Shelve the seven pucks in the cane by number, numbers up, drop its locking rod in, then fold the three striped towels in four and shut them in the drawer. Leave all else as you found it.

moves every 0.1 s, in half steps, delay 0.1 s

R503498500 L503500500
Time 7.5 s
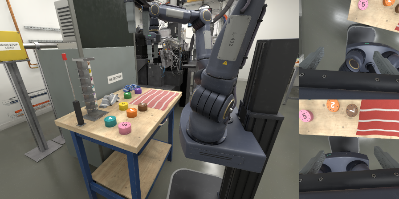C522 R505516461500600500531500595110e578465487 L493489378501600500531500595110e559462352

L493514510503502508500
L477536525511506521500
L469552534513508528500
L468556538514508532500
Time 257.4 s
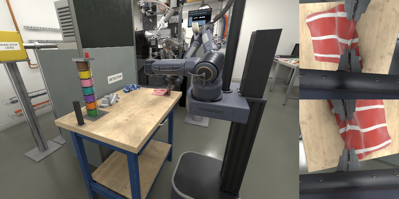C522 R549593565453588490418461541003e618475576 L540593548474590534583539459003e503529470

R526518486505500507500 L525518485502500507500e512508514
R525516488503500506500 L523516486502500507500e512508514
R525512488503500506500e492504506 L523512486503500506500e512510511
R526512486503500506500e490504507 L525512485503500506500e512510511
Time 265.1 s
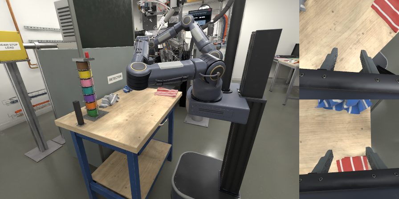C522 R492554576478597511544500590074e573462548 L490548484499592538596490525050e488526390

R433530547508500515500
R434528545508500515500
R440526542508500515500
R463516528
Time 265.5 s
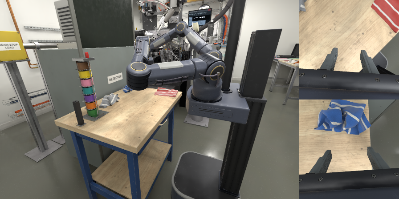C522 R478561587467593516544500590079e563472552 L490548484499592538596490525050e488526390

R489504509502500504504
hold
hold
hold
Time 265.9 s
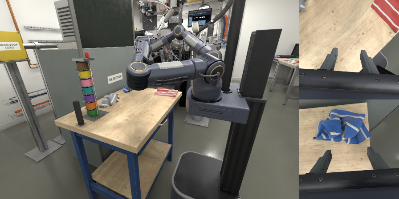C522 R473564590464591518544500590079e561476553 L490548484499592538596490525050e488526390

hold
R501498499501500501497
hold
hold
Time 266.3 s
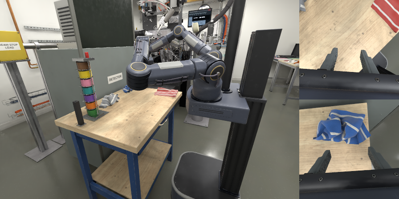C522 R473564590463591518544500590083e561476553 L490548484499592538596490525050e488526390

hold
B501500500
B509500500
B522500500
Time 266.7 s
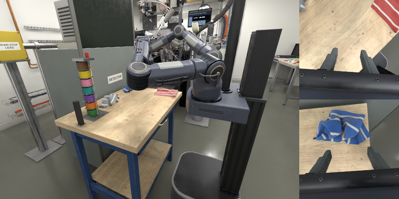C522 R473563590463591518544500590080e559476554 L490548484499592538596490525050e487526391

B531500499
B529500499
B517500500
hold
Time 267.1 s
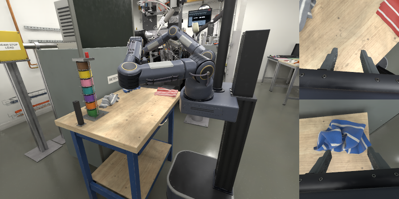C522 R462565596464591518544500590080e551477558 L479549490500593538596490525050e478526395

L510494495
hold
hold
hold
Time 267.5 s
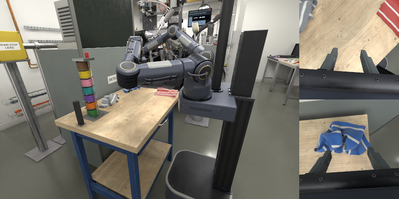C522 R462563596463591519544500590080e550476559 L480548489499592538596491525050e477525396

hold
hold
R517494491500494500500 L487518529504502501503
R530490485501488501500 L470536559509504505497
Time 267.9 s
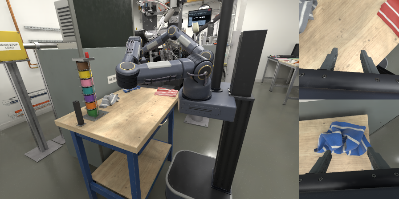C522 R462563596463591518544500590080e551475559 L479549490499592539596490525050e476527397

R536488484501486501500 L465544571512506505500e491538543
R536486484501486501500 L465542568512504505495e492540547
R536486481501486501500 L465544571512504505505e494538548
R536486481499486501500 L465542571510504507500e496536545
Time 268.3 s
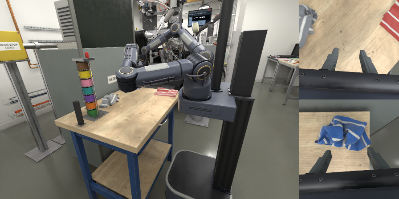C522 R469561592460590515534499594080e559469560 L471559506498589545597491521045e475534407

R537488483500486500500 L465542568510506507500
R536488481501486501500 L465542571512506505497
R537488480501486501500 L465544571512504505507
R537486483500486500500 L463542570512504505500e504534552
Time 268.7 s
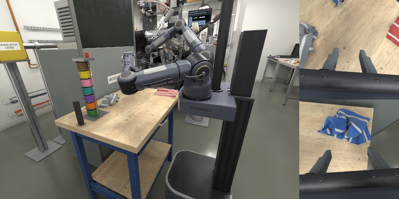C522 R476559589458590512525499597080e565465561 L464567519498586551598493516045e474539414

R535488483500486500500 L465540568512504505500e506536552
R533488482500488500500 L462544571513504507505e508532556
R522492488500494500500 L463542570512504508500e509526555
L466540567510504507505e511522559
